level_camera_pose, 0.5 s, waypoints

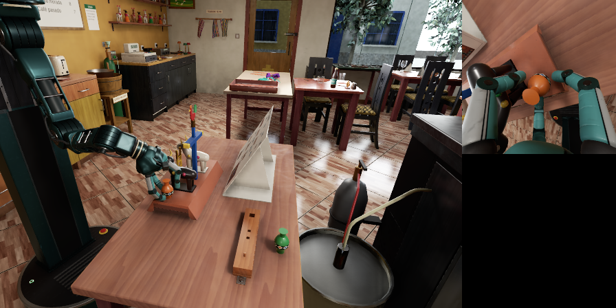R -201 477 707, 32 94 9, -90 33 -27, 52, tips 0 -34 153, 29 17 153, -30 17 153. Base. Camera 558, 1 44 90, 100 -3 0
R450619427532594509410533473052t500500500i500500500m500500500 B500500500

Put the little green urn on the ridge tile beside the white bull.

R450616427532594509410534473055t500499500i502501500m498501500
